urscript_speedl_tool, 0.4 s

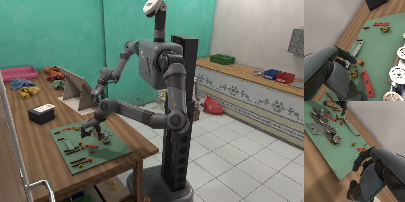R -341 634 1365, 0 100 0, -53 0 -85, 11, tips 17 27 108, 26 65 109, 6 44 75, -13 40 67. L -304 657 1002, 0 100 0, 100 0 0, 52, tips 17 0 124, 28 -95 126, 6 -44 75, -13 -40 67. Base. Camera 1511, 1 40 92, 100 -3 0

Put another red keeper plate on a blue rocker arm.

speedl(in_tool([0.000, 0.000, 0.000, 0.00, 0.00, 0.00]), a=5) # right
rq_move(225) # right
set_thumb([0.000, 0.000, 0.000]) # right
set_index([0.000, 0.000, 0.000]) # right
set_middle([0.000, 0.000, 0.000]) # right
set_ring([0.000, 0.000, 0.000]) # right
speedl(in_tool([0.000, 0.000, 0.000, 0.00, 0.00, 0.00]), a=5) # left
rq_move(68) # left
set_thumb([0.002, 0.017, -0.004]) # left
set_index([0.002, -0.016, -0.005]) # left
set_middle([0.000, 0.000, 0.000]) # left
set_ring([0.000, 0.000, 0.000]) # left
set_base([0.000, 0.000, 0.000])
